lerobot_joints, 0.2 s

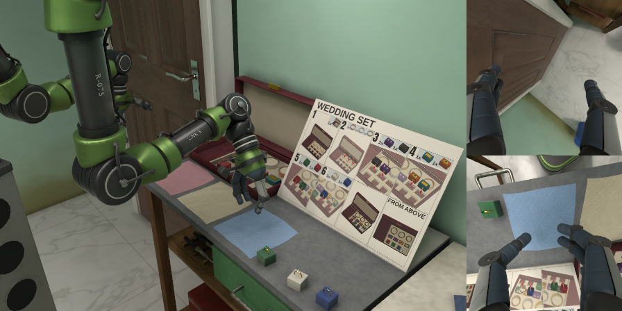R joints 13 -9 108 -40 -104 -87, 368 -358 890, 0 1 -100, 42 91 1, 41, tips 0 -30 145, 12 29 147, -12 29 147. L joints 0 14 85 0 -110 0, 596 221 905, 48 0 -88, -88 0 -48, 126, tips 0 75 145, 12 -74 147, -12 -74 147. Torso joints 734. Camera -424 -798 1514, 75 46 -47, 51 -86 -4
{"right_j1.pos": 13.2, "right_j2.pos": -8.8, "right_j3.pos": 107.5, "right_j4.pos": -40.1, "right_j5.pos": -104.0, "right_j6.pos": -86.8, "right_grip.pos": 33, "right_thumb_x.pos": 0.0, "right_thumb_y.pos": -29.7, "right_thumb_z.pos": 145.3, "right_index_x.pos": 11.5, "right_index_y.pos": 28.6, "right_index_z.pos": 146.7, "right_middle_x.pos": -11.5, "right_middle_y.pos": 28.8, "right_middle_z.pos": 146.8, "left_j1.pos": 0.0, "left_j2.pos": 13.7, "left_j3.pos": 85.1, "left_j4.pos": 0.0, "left_j5.pos": -110.2, "left_j6.pos": -0.1, "left_grip.pos": 100, "left_thumb_x.pos": 0.0, "left_thumb_y.pos": 75.2, "left_thumb_z.pos": 145.4, "left_index_x.pos": 11.5, "left_index_y.pos": -74.1, "left_index_z.pos": 146.5, "left_middle_x.pos": -11.5, "left_middle_y.pos": -74.1, "left_middle_z.pos": 146.5, "t1.pos": 734.1}

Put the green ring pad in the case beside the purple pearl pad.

{"right_j1.pos": 21.9, "right_j2.pos": -12.6, "right_j3.pos": 110.9, "right_j4.pos": -40.5, "right_j5.pos": -98.5, "right_j6.pos": -92.4, "right_grip.pos": 33, "right_thumb_x.pos": 0.0, "right_thumb_y.pos": -29.8, "right_thumb_z.pos": 145.3, "right_index_x.pos": 11.5, "right_index_y.pos": 28.2, "right_index_z.pos": 146.0, "right_middle_x.pos": -11.5, "right_middle_y.pos": 28.4, "right_middle_z.pos": 146.1, "left_j1.pos": 0.0, "left_j2.pos": 13.7, "left_j3.pos": 85.1, "left_j4.pos": 0.0, "left_j5.pos": -110.2, "left_j6.pos": -0.1, "left_grip.pos": 100, "left_thumb_x.pos": 0.0, "left_thumb_y.pos": 75.2, "left_thumb_z.pos": 145.4, "left_index_x.pos": 11.5, "left_index_y.pos": -74.1, "left_index_z.pos": 146.5, "left_middle_x.pos": -11.5, "left_middle_y.pos": -74.1, "left_middle_z.pos": 146.5, "t1.pos": 734.1}
